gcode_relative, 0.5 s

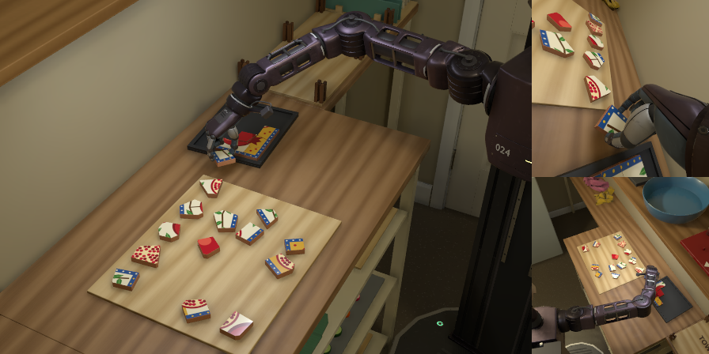R 401 -604 56, 0 1 -100, 95 -32 0, 25, tips 12 13 104, 13 63 105, 6 37 53, -8 35 48, -18 35 43. Base. Camera 1419 526 1138, -57 -55 -60, -70 72 1

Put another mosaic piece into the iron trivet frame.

G91 G1 X-32.4 Y-81.0 Z-2.1 A0.1 B-0.1 C-31.6 S9.8
